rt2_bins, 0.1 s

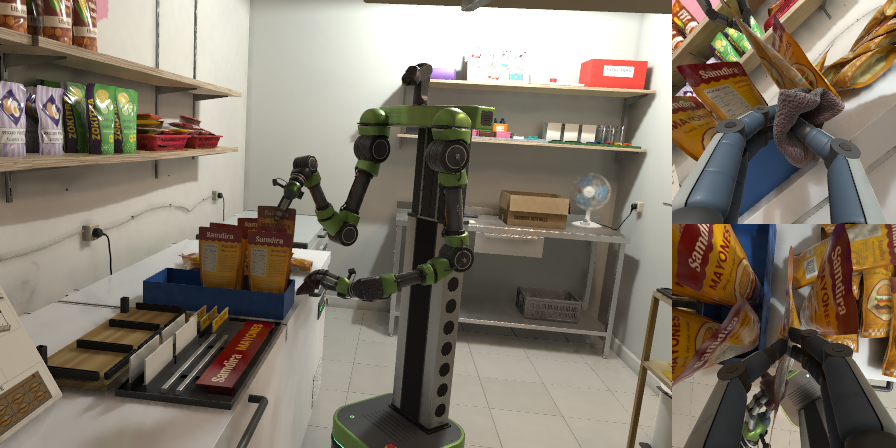R 525 -203 1147, 38 -20 -90, -50 -87 -2, 0, tips 0 -2 144, 12 10 149, -12 11 150. L 427 -54 940, 60 -77 21, -43 -53 -73, 0, tips 0 11 145, 12 -7 147, -12 -6 147. Base. Camera 1457 1576 1477, -55 -82 -17, -83 55 6

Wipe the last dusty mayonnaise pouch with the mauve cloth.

0 121 132 122 129 129 144 255 128 128 128 128 128 128 128 128 128 128 128 128 128 128 128 255 128 128 128 128 128 128 128 128 128 128 128 128
